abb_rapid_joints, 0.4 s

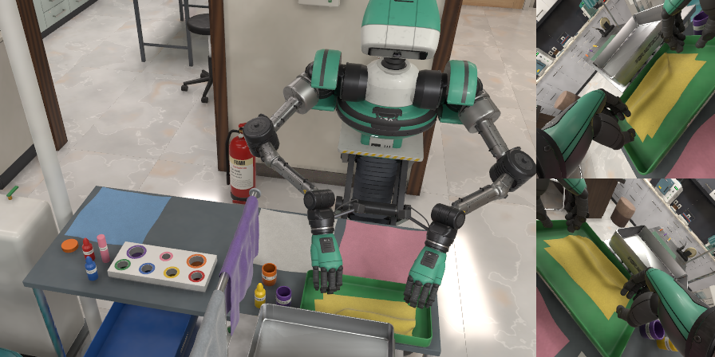R joints 74 35 -73 81 55 -55 29, 637 -105 72, 2 2 -100, 94 34 3, 20, tips 16 31 123, 21 66 125, 4 67 125, -12 67 121, -28 70 109. L joints 68 33 -64 81 50 -59 25, 637 106 71, 3 -2 -100, -94 35 -4, 24, tips 15 -27 124, 21 -66 126, 4 -67 125, -12 -68 122, -28 -70 110. Torso joints 258. Base. Camera 1622 -86 1115, -79 -15 -59, -19 98 1
T_ROB_R: MoveAbsJ [73.9,34.7,-72.9,81.1,54.5,-55.4,28.7], vmax, fine, tool0;
T_ROB_R: g_MoveTo 20.5;
T_ROB_R: Set_thumb [15.5,30.9,123.4];
T_ROB_R: Set_index [20.9,65.7,124.6];
T_ROB_R: Set_middle [4.1,67.0,124.7];
T_ROB_R: Set_ring [-12.5,67.2,121.4];
T_ROB_R: Set_little [-27.8,69.7,109.3];
T_ROB_L: MoveAbsJ [68.0,33.1,-64.3,81.2,50.3,-58.6,24.9], vmax, fine, tool0;
T_ROB_L: g_MoveTo 24.3;
T_ROB_L: Set_thumb [15.1,-27.5,124.0];
T_ROB_L: Set_index [20.9,-66.4,125.6];
T_ROB_L: Set_middle [3.9,-67.2,125.0];
T_ROB_L: Set_ring [-12.5,-67.6,121.8];
T_ROB_L: Set_little [-27.8,-69.7,109.5];
Set_torso [258.3];
Set_base [0.0,0.0,0.0];

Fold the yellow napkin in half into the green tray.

T_ROB_R: MoveAbsJ [72.3,34.2,-72.9,77.7,60.2,-51.5,17.6], vmax, fine, tool0;
T_ROB_R: g_MoveTo 24.1;
T_ROB_R: Set_thumb [14.9,27.5,124.4];
T_ROB_R: Set_index [20.9,66.6,125.2];
T_ROB_R: Set_middle [4.1,67.2,125.3];
T_ROB_R: Set_ring [-12.5,67.0,121.4];
T_ROB_R: Set_little [-27.7,69.8,109.3];
T_ROB_L: MoveAbsJ [67.0,32.7,-64.4,77.4,56.5,-55.2,13.5], vmax, fine, tool0;
T_ROB_L: g_MoveTo 24.6;
T_ROB_L: Set_thumb [15.4,-27.6,123.6];
T_ROB_L: Set_index [20.9,-66.3,125.6];
T_ROB_L: Set_middle [3.6,-66.6,125.1];
T_ROB_L: Set_ring [-12.5,-67.8,121.8];
Set_base [0.0,0.1,0.0];
